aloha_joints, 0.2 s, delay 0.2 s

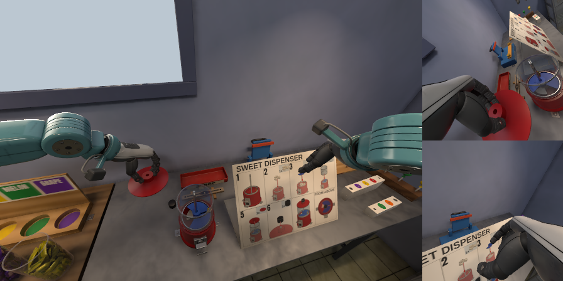R joints 110 70 -89 140 59 -92 122, 449 -270 312, 29 29 -91, 70 -72 0, 29, tips 16 17 124, 15 78 126, 7 44 74. L joints 122 62 -115 123 83 -47 24, 461 199 251, 0 0 -100, -76 65 0, 25, tips 15 -24 124, 22 -65 126, 4 -64 125. Torso joints 307. Base. Camera 156 0 599, 82 0 -58, 0 -100 0
[2.122, 1.087, -1.999, 2.145, 1.454, -0.819, 0.418, 0.26, 0.015, -0.024, 0.124, 0.022, -0.065, 0.126, 0.004, -0.064, 0.125, 1.914, 1.219, -1.554, 2.447, 1.037, -1.609, 2.132, 0.30, 0.016, 0.017, 0.124, 0.015, 0.078, 0.126, 0.007, 0.044, 0.074, 0.307, 0.000, 0.000, 0.000]

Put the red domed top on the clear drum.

[2.187, 0.831, -1.917, 2.243, 1.391, -0.890, 0.797, 0.11, 0.018, -0.050, 0.116, 0.020, -0.046, 0.119, 0.005, -0.056, 0.122, 1.918, 1.219, -1.551, 2.446, 1.042, -1.610, 2.130, 0.30, 0.015, 0.017, 0.124, 0.015, 0.078, 0.126, 0.007, 0.044, 0.074, 0.306, 0.000, 0.000, 0.000]
